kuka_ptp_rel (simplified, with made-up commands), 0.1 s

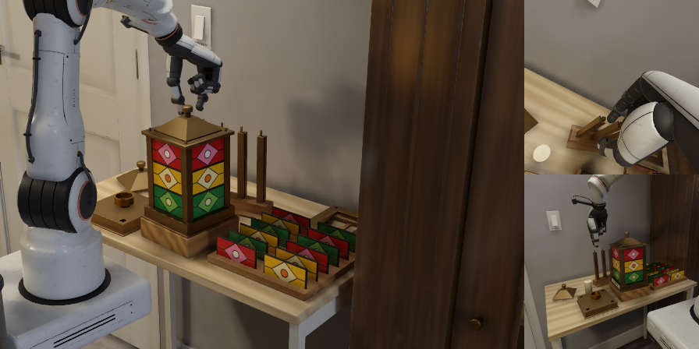R joints -29 4 104 -40 52 32, 598 239 268, -2 -1 -100, 100 -5 -2, 17, tips 22 39 176, 22 94 178, 9 62 106, -14 57 94, -30 56 84. Torso joints 477. Base. Camera -649 -1172 850, 68 63 -38, 69 -73 1

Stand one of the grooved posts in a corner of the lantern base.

PTP_REL {A1 2.29, A2 0.50, A3 -0.56, A4 4.58, A5 -2.11, A6 -6.96}
GRIP(17.8)
